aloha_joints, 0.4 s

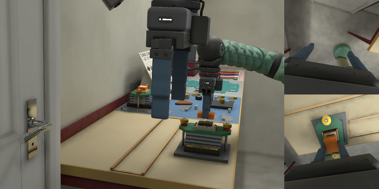R joints 106 57 -88 122 -74 98 66, 620 -236 139, -1 0 -100, 1 -100 0, 37. L joints -7 125 23 108 128 -91 28, 606 470 320, 0 0 -100, 0 -100 0, 110. Torso joints 479. Base. Camera 512 951 422, 26 -95 -19, -96 -28 4
[-0.118, 2.185, 0.408, 1.881, 2.226, -1.595, 0.487, 1.00, 1.855, 0.991, -1.542, 2.130, -1.295, 1.712, 1.153, 0.34, 0.479, 0.000, 0.000, 0.000]

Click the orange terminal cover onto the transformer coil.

[-0.118, 2.185, 0.408, 1.881, 2.225, -1.595, 0.487, 1.00, 1.850, 0.991, -1.543, 2.132, -1.299, 1.707, 1.155, 0.00, 0.479, 0.000, 0.000, 0.001]
